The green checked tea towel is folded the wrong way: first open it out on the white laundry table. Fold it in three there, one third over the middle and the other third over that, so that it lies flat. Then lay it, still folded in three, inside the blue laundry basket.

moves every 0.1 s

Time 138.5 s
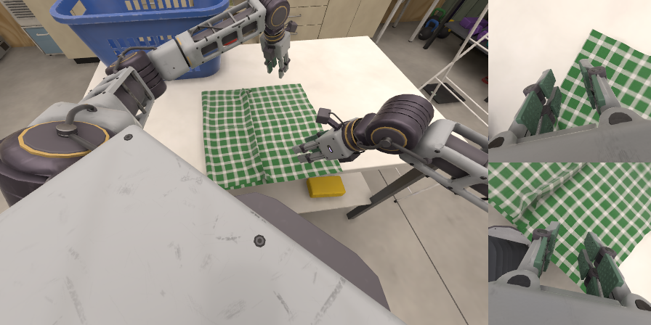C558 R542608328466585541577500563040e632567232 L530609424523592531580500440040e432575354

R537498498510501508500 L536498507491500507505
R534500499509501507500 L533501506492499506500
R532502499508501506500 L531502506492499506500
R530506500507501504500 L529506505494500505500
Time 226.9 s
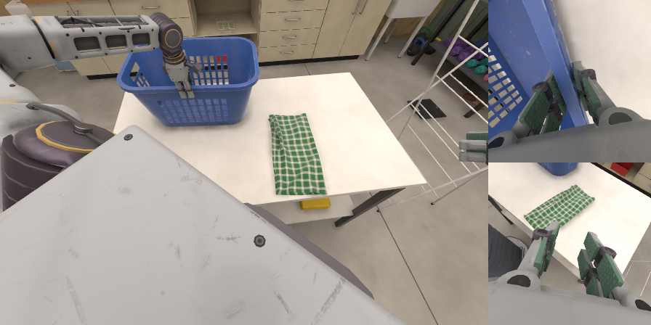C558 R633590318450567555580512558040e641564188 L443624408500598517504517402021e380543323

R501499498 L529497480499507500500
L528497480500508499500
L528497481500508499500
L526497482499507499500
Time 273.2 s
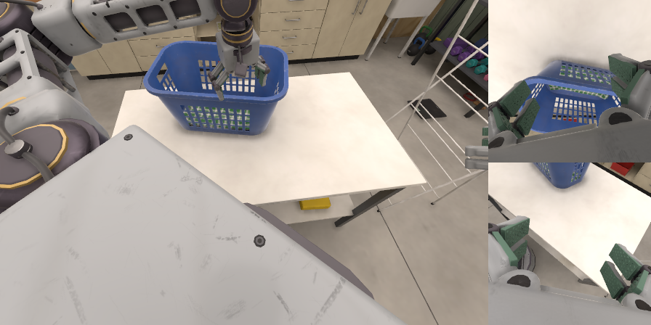C558 R633590318450567555580512558111e640564188 L495586365501598521408510461110e396547341

hold
hold
R499499500 L499499500
hold
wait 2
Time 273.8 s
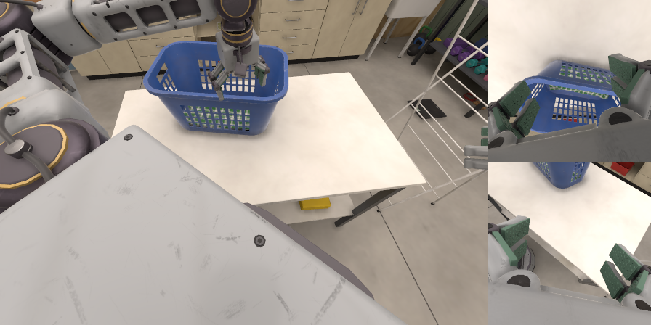C558 R633590319450567555580512558111e640565189 L495586365501598521408510462110e396547341

hold
hold
hold
hold
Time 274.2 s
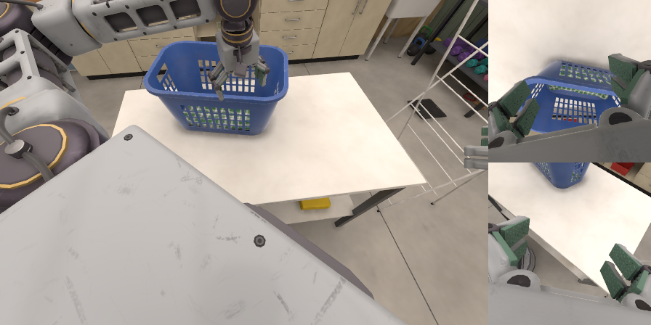C558 R633590319450567555580512558111e640565189 L495586365501598521408510461110e396547341

hold
hold
hold
hold
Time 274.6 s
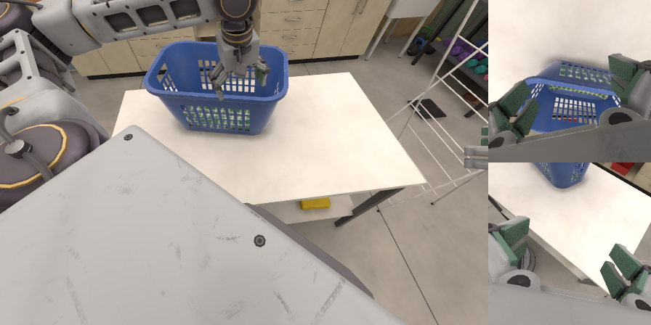C558 R633590319450567555580512558111e640565189 L495586365501598521408510461110e396547341

done
